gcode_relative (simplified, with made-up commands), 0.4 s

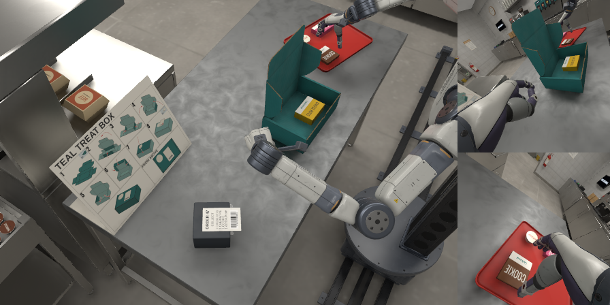R 588 -248 932, 0 1 -100, 97 -25 0, 95, tips 15 -8 124, 21 102 126, 4 102 126, -12 102 122, -28 101 104. L 516 431 997, -1 -24 -97, -66 73 -17, 0, tips 33 -78 94, 29 -110 121, 6 -40 64, -10 -37 59, -22 -38 54. Base. Camera 226 1114 2010, 31 -49 -81, -85 -53 0

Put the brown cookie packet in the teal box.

T1 G91 G1 X-2.0 Y1.1 Z-23.6 A-0.4 B-0.3 C-0.5 S96.0
T1 M100 (thumb) 0.0 -3.0 -1.0
T1 M100 (index) 0.1 2.0 -1.0
T1 M100 (middle) 0.0 2.8 0.0
T1 M100 (ring) 0.0 2.9 -1.0
T1 M100 (little) 0.2 2.4 -1.0
